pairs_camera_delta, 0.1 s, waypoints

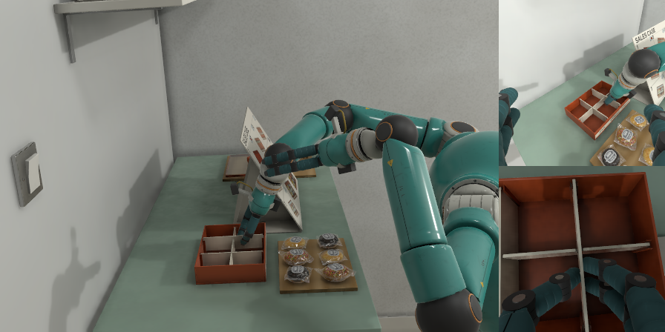R -12 182 1532, -36 86 36, 6 -37 93, 0, tips 0 -8 145, 12 7 147, -12 7 146. L 94 -8 1198, -65 18 74, 73 -12 68, 126, tips 0 75 145, 12 -74 147, -12 -74 147. Base. Camera 671, -6 -95 -30

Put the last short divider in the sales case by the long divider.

R: position x=+0 y=+5 z=+2 rotation rx=-0.4 ry=+0.1 rz=-0.4 thumb thumb_x=+0 thumb_y=+12 thumb_z=-6 index index_x=+0 index_y=-10 index_z=-5 middle middle_x=+0 middle_y=-10 middle_z=-4
